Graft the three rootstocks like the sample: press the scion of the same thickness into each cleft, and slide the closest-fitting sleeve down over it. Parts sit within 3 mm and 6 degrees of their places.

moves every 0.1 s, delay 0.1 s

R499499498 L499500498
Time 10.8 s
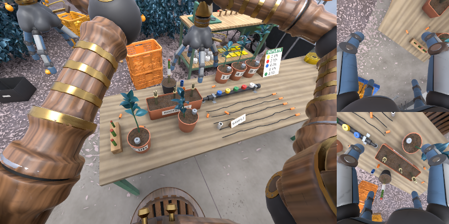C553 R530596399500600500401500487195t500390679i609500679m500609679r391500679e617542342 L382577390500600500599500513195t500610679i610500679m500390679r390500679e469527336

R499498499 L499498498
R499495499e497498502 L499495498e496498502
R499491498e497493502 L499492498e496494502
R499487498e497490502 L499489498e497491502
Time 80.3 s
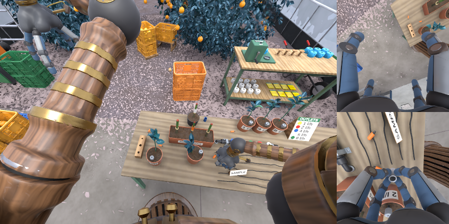C553 R589732328500600500410500456017t500481678i519499678m500518678r481500678e658605274 L382577390500600500599500513195t500610679i610500679m500390679r390500679e468528336

R489461531t500505498r507501497
R489460531i493499497m501493497r506501497e498484526
R489460530m501494497
R490461530i494500497r506501497
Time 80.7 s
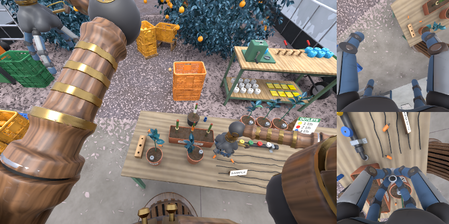C553 R586717340500600500410500456018t500481679i519499679m500518679r481500678e659598282 L382577390500600500599500513195t500610679i610500679m500390679r390500679e468527336

R489461531t500504498
R489461531r505500498
R489461531m500494497
R489461532
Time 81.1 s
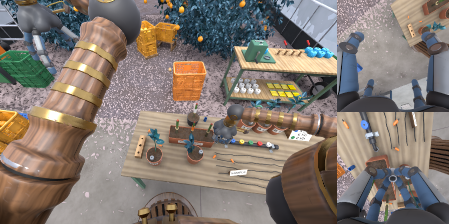C553 R581700354500600500410500456018t500481679i519499679m500519679r481500679e657590293 L382577390500600500599500513195t500610679i610500679m500390679r390500679e468527336

R489462532
R489466533501500499500
R488471533
R490480528
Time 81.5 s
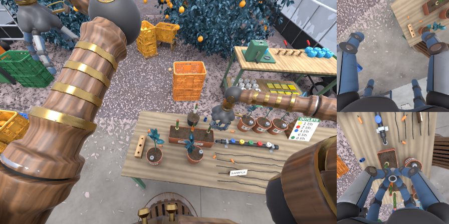C553 R577684369501600501410501456018t500481679i519499679m500519679r481500679e653582304 L382577390500600500599500513195t500610679i610500679m500390679r390500679e469527336

R492489522
R496496511
hold
R499499498
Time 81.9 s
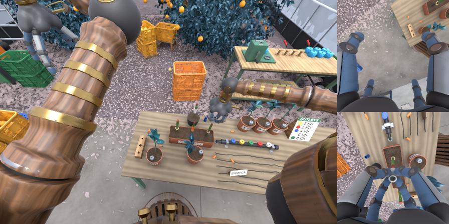C553 R574680377501600500410501456018t500481679i519499679m500519679r481500679e650580311 L382578389500600500599500513195t500610679i610500679m500390679r390500679e469527335

hold
hold
hold
R499499499
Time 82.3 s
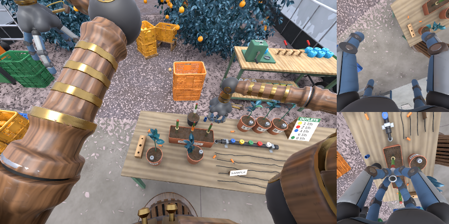C553 R574680377501600501410501456018t500481679i519499679m500519679r481500679e649580311 L382577389500600500599500513195t500610679i610500679m500390679r390500679e469527336

hold
hold
hold
R500508498e498503503
R500516498501500501500
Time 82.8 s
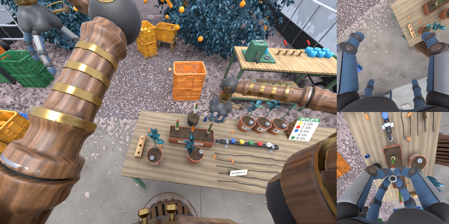C553 R574680377501600501410501456018t500481679i519499679m500519679r481500679e649580311 L382577389500600500599500513195t500610679i610500679m500390679r390500679e469527335

R499517498i495500498r506500497
R499513499
R499511499
R499512498
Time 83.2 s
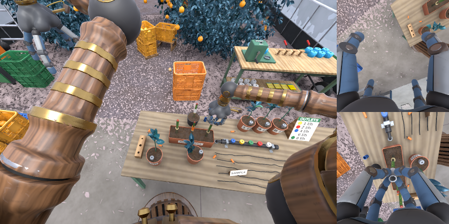C553 R574687377500600501410500456018t500481679i519500679m500519679r481500679e649584311 L382577389500600500599500513195t500610679i610500679m500390679r390500679e469527336

R499516498
R499522498
R499526499
R499529499e492516505
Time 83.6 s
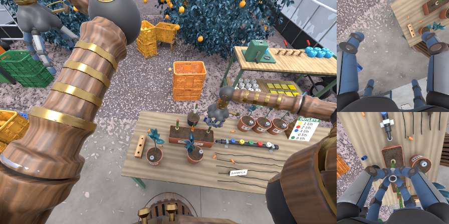C553 R574697377500600501410500456018t500481679i519500679m500519679r481500679e647591311 L382577389500600500599500513195t500610679i610500679m500390679r390500679e469527336

R499529499
R499528498
R499522498
R499516498
